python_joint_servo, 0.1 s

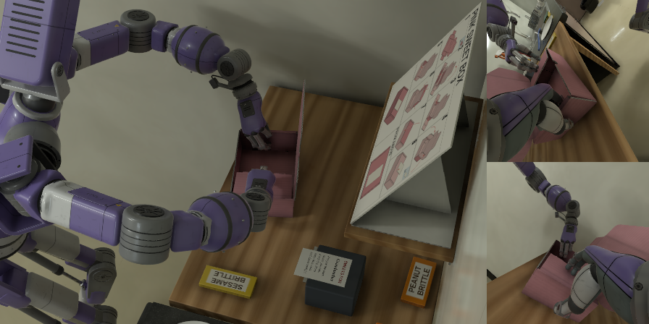R joints 135 43 -133 90 2 29 83, 555 -91 915, 10 34 -93, 26 90 36, 66, tips 15 7 124, 24 91 125, 6 85 125, -10 40 66. L joints 101 44 -78 85 94 -54 -75, 605 138 874, 46 6 -89, 14 98 14, 3, tips 15 -46 123, 22 -64 124, 5 -64 123, -10 -43 56. Torso joints 393. Base. Camera 418 -1266 2304, 6 68 -73, 99 -13 -4
right.servo_j([2.356, 0.754, -2.314, 1.574, 0.028, 0.515, 1.452])
right.gripper.move(0.066)
right.move_thumb(0.015, 0.007, 0.124)
right.move_index(0.024, 0.091, 0.125)
right.move_middle(0.006, 0.085, 0.125)
right.move_ring(-0.010, 0.040, 0.066)
left.servo_j([1.756, 0.769, -1.356, 1.491, 1.633, -0.943, -1.301])
left.gripper.move(0.003)
left.move_thumb(0.015, -0.046, 0.123)
left.move_index(0.022, -0.064, 0.124)
left.move_middle(0.005, -0.064, 0.123)
left.move_ring(-0.010, -0.043, 0.056)
torso.move(0.393)
base.move(0.000, 0.000, 0.000)

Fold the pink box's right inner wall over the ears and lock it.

right.servo_j([2.345, 0.741, -2.309, 1.566, 0.002, 0.502, 1.483])
right.gripper.move(0.065)
right.move_index(0.024, 0.087, 0.126)
right.move_middle(0.006, 0.087, 0.126)
left.servo_j([1.747, 0.764, -1.364, 1.473, 1.628, -0.943, -1.310])
left.gripper.move(0.000)
left.move_thumb(0.021, -0.085, 0.097)
left.move_index(0.021, -0.045, 0.117)
left.move_middle(0.005, -0.050, 0.117)
